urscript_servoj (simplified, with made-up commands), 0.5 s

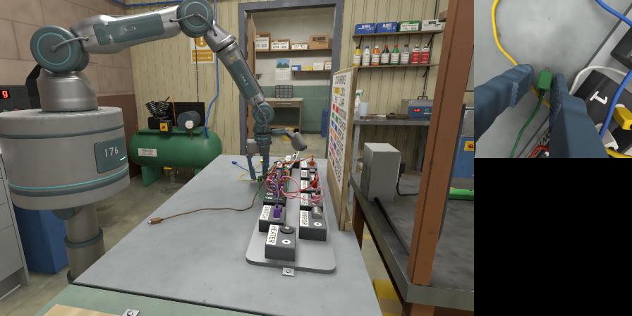R joints -26 70 80 10 28 90, 593 294 888, 0 10 -100, 96 29 3, 27. Torso joints 411. Base. Camera 735 -749 1237, -22 94 -25, 97 22 -2
servoj([-0.4483, 1.2185, 1.3881, 0.1819, 0.4937, 1.5694])
rq_move(178)
set_torso([0.411])
set_base([0.000, 0.000, 0.0000])

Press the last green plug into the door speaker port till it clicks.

servoj([-0.4516, 1.2216, 1.3867, 0.1805, 0.4927, 1.5741])
rq_move(255)
set_base([0.000, 0.000, 0.0003])
